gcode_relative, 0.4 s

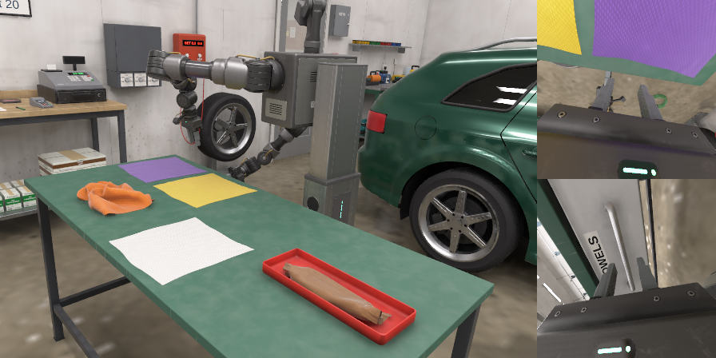R 476 113 705, -4 94 -34, 1 -34 -94, 36. L 528 235 926, 3 -21 -98, 100 0 3, 42. Base. Camera -1121 1257 1389, 70 -64 -31, -66 -75 5

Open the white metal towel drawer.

T1 G91 G1 X-1.7 Y31.9 Z-10.0 A-0.1 B-0.1 C0.1 S32.7
